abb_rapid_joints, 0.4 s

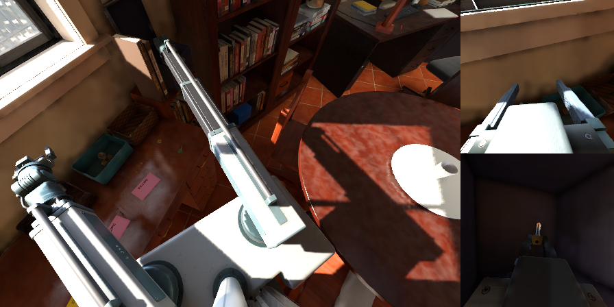R joints 3 233 236 -9 -60 -36, 1036 -261 191, 49 -16 -86, 46 -78 42, 22. L joints 21 3 8 1 -24 -1, 640 391 299, 86 32 -41, 35 -94 0, 80. Torso joints 707. Camera 20 -35 842, 43 -27 -86, -53 -85 0
T_ROB_R: MoveAbsJ [3.5,232.5,236.3,-8.8,-59.9,-36.0], vmax, fine, tool0;
T_ROB_R: g_MoveTo 22.1;
T_ROB_L: MoveAbsJ [20.7,2.9,8.0,1.0,-23.9,-1.1], vmax, fine, tool0;
T_ROB_L: g_MoveTo 80.0;
Set_torso [707.1];

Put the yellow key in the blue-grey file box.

T_ROB_R: MoveAbsJ [3.3,234.1,237.8,-8.9,-61.7,-36.2], vmax, fine, tool0;
T_ROB_R: g_MoveTo 37.1;
